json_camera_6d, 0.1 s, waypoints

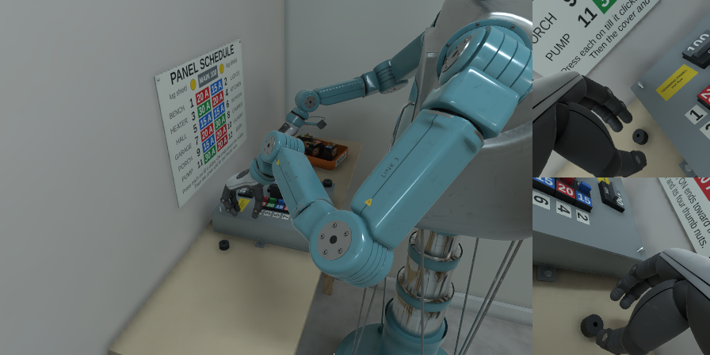R 48 -47 1210, 0 84 54, -87 27 -41, 36, tips 15 21 125, 24 72 125, 7 72 125. L -51 83 886, 3 85 53, 92 19 -34, 36, tips 15 -21 124, 24 -72 125, 6 -72 126. Base. Camera 631, -3 -86 -51
{"right": {"position": [0.048, -0.047, 1.210], "rotation": [0.494, 0.464, -0.736, -0.870, 0.267, -0.415], "gripper": 0.036, "thumb": [0.015, 0.021, 0.125], "index": [0.024, 0.072, 0.125], "middle": [0.007, 0.072, 0.125]}, "left": {"position": [-0.051, 0.083, 0.886], "rotation": [0.389, -0.500, 0.774, 0.921, 0.185, -0.343], "gripper": 0.036, "thumb": [0.015, -0.021, 0.124], "index": [0.024, -0.072, 0.125], "middle": [0.006, -0.072, 0.126]}, "base": [0.000, 0.000, 0.000]}

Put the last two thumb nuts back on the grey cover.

{"right": {"position": [0.048, -0.047, 1.210], "rotation": [0.494, 0.464, -0.735, -0.870, 0.267, -0.415], "gripper": 0.035, "thumb": [0.015, 0.021, 0.125], "index": [0.024, 0.072, 0.125], "middle": [0.007, 0.073, 0.125]}, "left": {"position": [-0.102, 0.092, 0.894], "rotation": [0.199, -0.532, 0.823, 0.980, 0.095, -0.176], "gripper": 0.035, "thumb": [0.016, -0.022, 0.124], "index": [0.024, -0.072, 0.125], "middle": [0.006, -0.072, 0.126]}, "base": [0.000, 0.000, 0.000]}
